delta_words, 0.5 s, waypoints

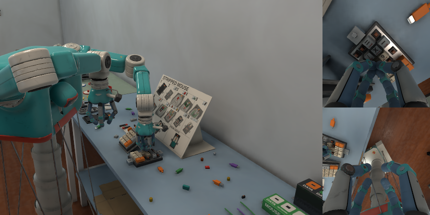R -204 440 980, 1 100 -1, -99 1 -12, 29, tips 0 -21 123, 22 0 123, 0 21 123, -21 0 123. L -63 654 1173, 0 100 0, 48 0 -88, 1, tips 0 8 121, 7 0 121, 0 -7 121, -6 0 122. Base. Camera 702, 0 37 93, 100 -1 0

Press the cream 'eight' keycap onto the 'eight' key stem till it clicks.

R right 0t500500500i500500500m500501500r500500500 L down 10 ccw 1 open 3t500501502i502500502m500498502r497500502
